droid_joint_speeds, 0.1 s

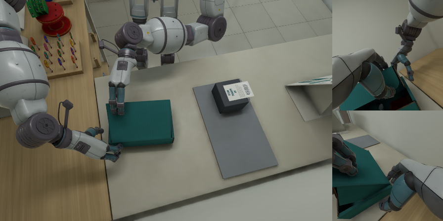R joints 84 31 -91 57 121 -58 -30, 784 -120 892, -43 19 -88, 62 77 -14, 72, tips 21 11 153, 30 104 154, 6 104 155. L joints 34 13 -51 112 -34 -70 62, 674 -84 972, 61 -6 -79, -80 -8 -60, 55, tips 22 -20 153, 30 -95 155, 6 -96 154. Torso joints 546. Base. Camera 977 75 1633, -40 2 -92, -4 100 4

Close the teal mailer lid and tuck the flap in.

[0.00, 0.00, 0.00, 0.01, 0.00, 0.00, 0.01, 0.39, 0.000, 0.000, 0.000, 0.000, 0.000, 0.000, 0.000, 0.000, 0.000, -0.07, 0.07, -0.05, -0.04, -0.14, 0.20, 0.11, 0.67, 0.001, -0.025, -0.002, 0.000, 0.011, -0.013, 0.000, 0.008, -0.010, 0.000, 0.000, 0.000, 0.00]
